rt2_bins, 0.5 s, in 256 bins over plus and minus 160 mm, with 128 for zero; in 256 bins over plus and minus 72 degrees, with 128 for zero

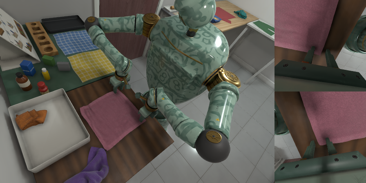R 346 -140 15, 0 -2 -100, 100 4 0, 36. L 332 94 14, 4 -2 -100, -100 -5 -4, 36. Base. Camera 714 263 716, -51 -37 -78, -76 62 21

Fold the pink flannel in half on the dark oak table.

0 128 127 128 128 127 128 254 128 128 127 128 128 128 242 128 128 128
